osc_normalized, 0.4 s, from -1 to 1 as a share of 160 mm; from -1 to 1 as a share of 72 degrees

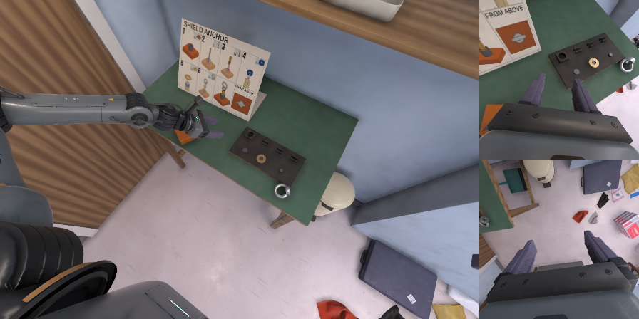R 448 -437 333, 1 1 -100, 1 -100 -1, 94. L 509 331 140, 58 -43 -69, -59 -81 0, 53. Base. Head 33 66. Camera 210 32 770, 34 22 -91, 54 -84 0

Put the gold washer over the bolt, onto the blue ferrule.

[0.000, 0.000, 0.000, 0.000, 0.000, 0.000, -1.00, 0.057, -0.553, -0.163, 0.000, 0.004, -0.044, -0.14, 0.000, 0.000, 0.000, 0.000, 0.000]
